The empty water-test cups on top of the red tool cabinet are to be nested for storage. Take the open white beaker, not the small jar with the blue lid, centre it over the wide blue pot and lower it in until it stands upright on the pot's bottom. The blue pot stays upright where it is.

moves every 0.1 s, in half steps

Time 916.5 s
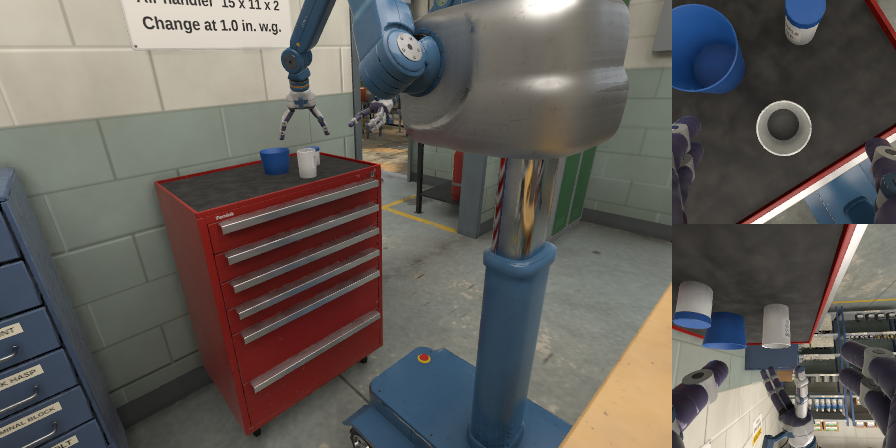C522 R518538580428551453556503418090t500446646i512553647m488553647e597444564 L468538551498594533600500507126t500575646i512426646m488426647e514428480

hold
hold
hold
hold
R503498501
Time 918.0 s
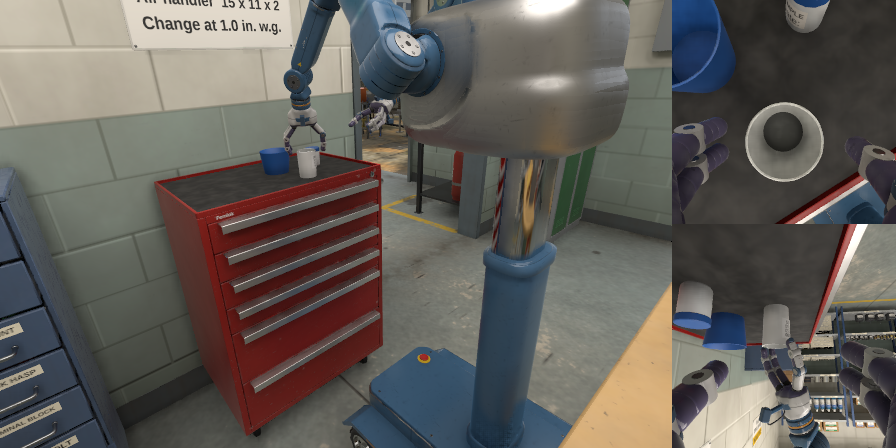C522 R518538580428551453557503418090t500446646i512553647m488553647e597444564 L468551552498594533600500507092t500558646i512449647m488449647e510435487

L508514497t500492500i500512500m500512500
Lt500492500i500512500m500512500
Lt500491500i500511500m500511500
Lt500491500i500505500m500505500
Lt500491500i500504500m500504500
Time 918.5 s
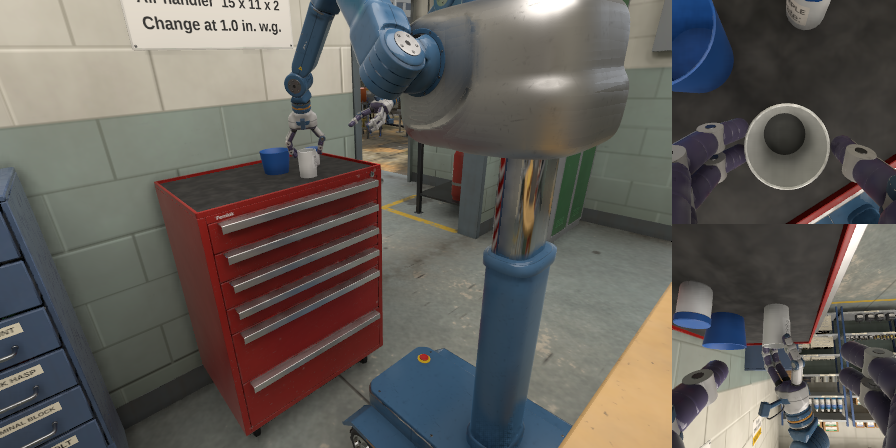C522 R518538580428551453557503418090t500446646i512553647m488553647e597444564 L468553553498594534600500507063t500545646i512465647m488465647e509437488

Lt500491500
Lt500500499
Lt500498499i500505499m500504499
Lt500494499i500508499m500507499
Lt500492499
Lt500490499i500508499m500507499
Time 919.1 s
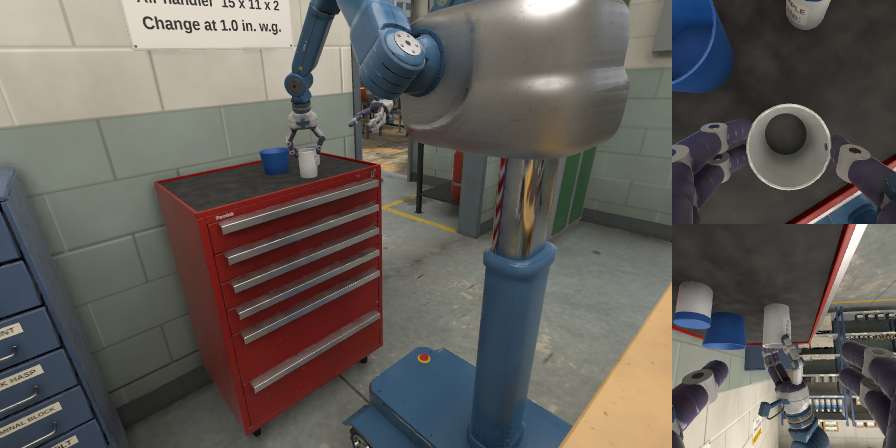C522 R518538580428551453557503418090t500446646i512553647m488553647e597444564 L468553553497594534600500507057t500542645i512467646m488468646e509437488

L507494496
L507470496
L506440499502498499500
L501412502502488499500
L494394506500478500500
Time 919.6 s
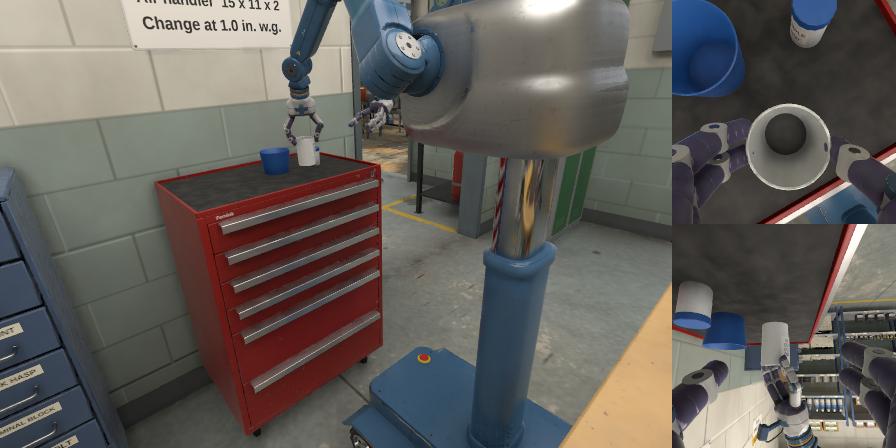C522 R518538580428551453557503418090t500446646i512553647m488553647e597444564 L467540553496594534599500513056t500541645i512467646m488468646e513432483

L477394516500472500500
L460404530500468500500
L436440545500468500500
L421474554500468500500
L416500557500470500500
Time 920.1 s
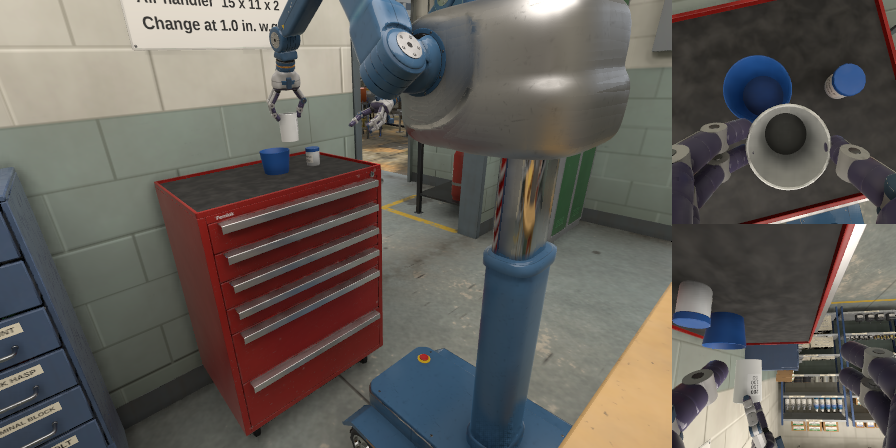C522 R518538580428551453556503418090t500446646i512553647m488553647e597444564 L452523564487594531592500540056t500541645i512467647m488468646e508431481

L421512554500472500500
L438520544503478501500
L459524528503484501500
L480516510501492502500
L497506499
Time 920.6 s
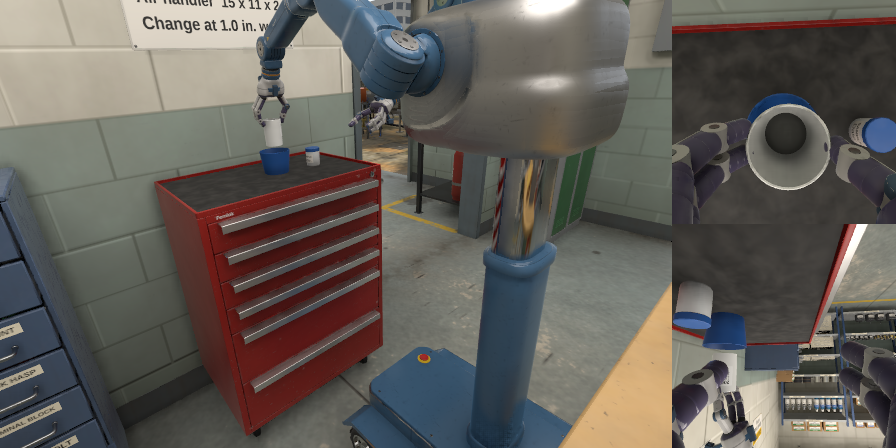C522 R518538580428551453556503418090t500446646i512553647m488553647e597444564 L438528573482594528584500553056t500541645i512467647m488468646e495445489

hold
L508498495
L507502496
L507530496
L507560496
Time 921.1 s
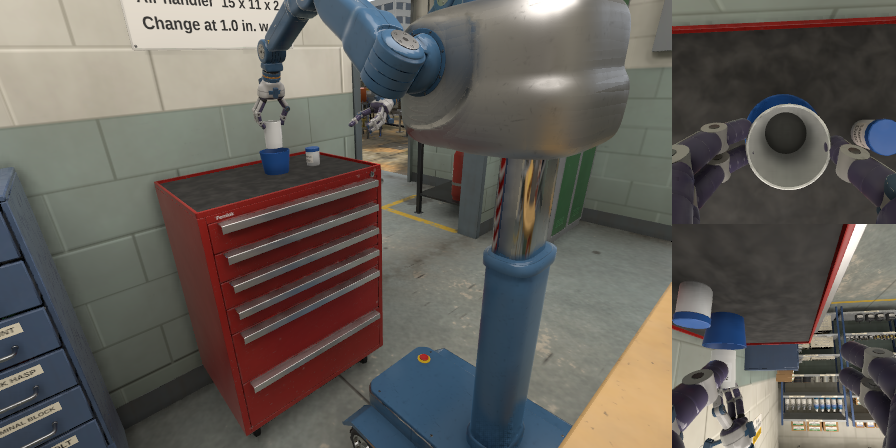C522 R518538580428551453557503418090t500446646i512553647m488553647e597444564 L438530574482594529585500553056t500541645i512467646m488468646e495446490

L504576495
L502574496
L504564495
L507556496
L507538496
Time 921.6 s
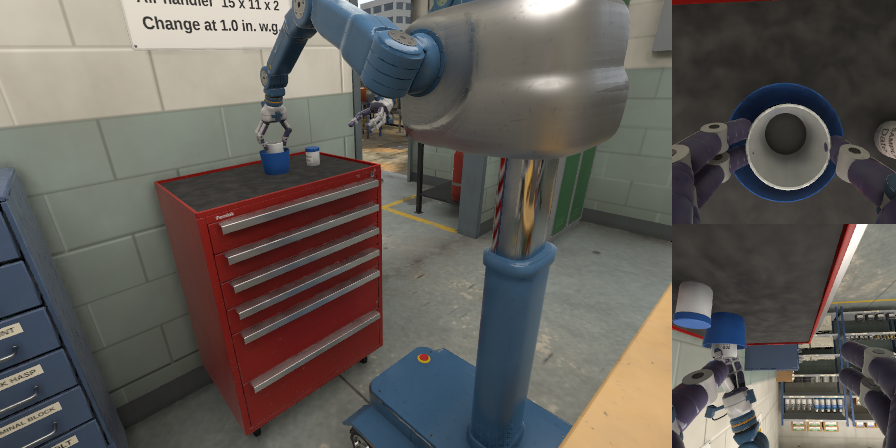C522 R518538580428551453557503418090t500446646i512553647m488553647e597444564 L438550574482594528585500553056t500541645i512467647m488468646e492454494

L507526493
L507512493
L506502494
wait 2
Lt500493499i500506499m500505499
Lt500498500i500502500m500502500
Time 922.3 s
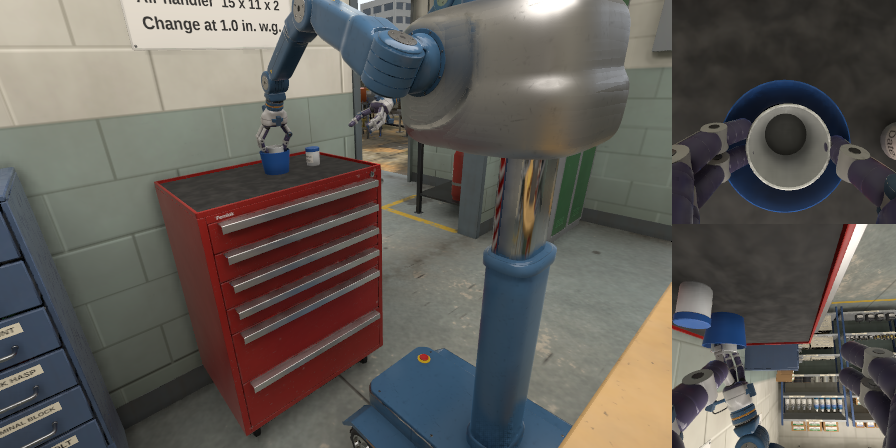C522 R518538580428551453557503418090t500446646i512553647m488553647e597444564 L438552574482594529585500553057t500541645i512467647m488468646e492456494

L508498490t500501500i500499500m500499500
Lt500503500i500497500m500497500
L507496493t500503500i500496500m500496500
L506490494
L506474494t500499500i500494500m500494500
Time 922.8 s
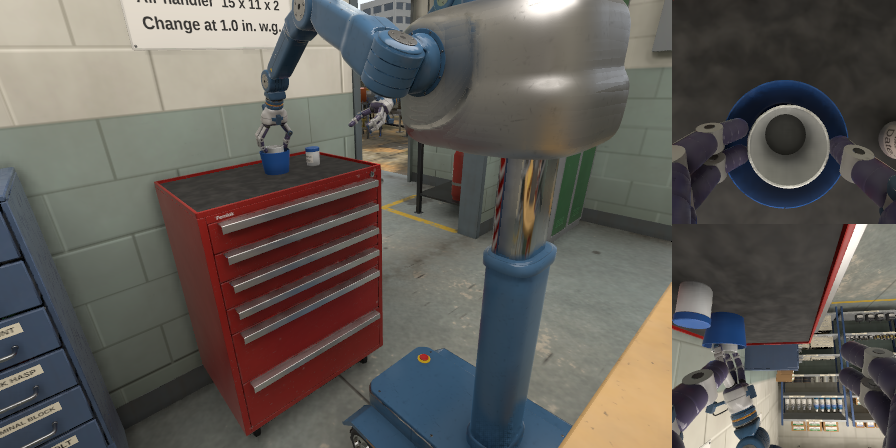C522 R518538580428551453557503418090t500446646i512553647m488553647e597444564 L438551574482594529585500553064t500545645i512464647m488464646e492455494

L507454493t500497500
L510430489
L514416482
L522414467
L529420456
